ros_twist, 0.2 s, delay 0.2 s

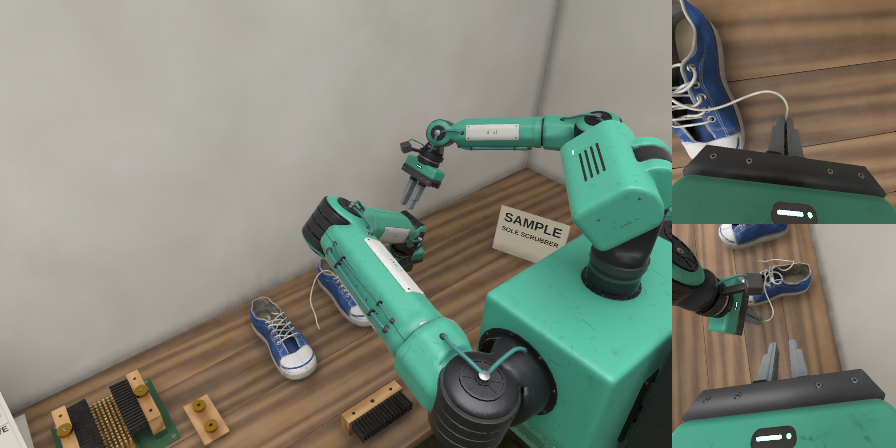R 713 -215 230, 3 50 -86, 100 -3 2, 17. L 638 -116 71, 26 -10 -96, -31 -95 2, 2. Base. Camera -200 650 1073, 67 -46 -59, -58 -81 -3

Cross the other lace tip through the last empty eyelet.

right_twist: {linear: {x: -0.044, y: -0.155, z: 0.079}, angular: {x: 0.15, y: 0.01, z: -0.02}}
right_gripper: {position: 0.020}
left_twist: {linear: {x: -0.016, y: -0.021, z: -0.022}, angular: {x: -0.03, y: 0.04, z: 0.75}}
left_gripper: {position: 0.000}
cmd_vel: {linear: {x: 0.000, y: 0.000}, angular: {z: 0.00}}
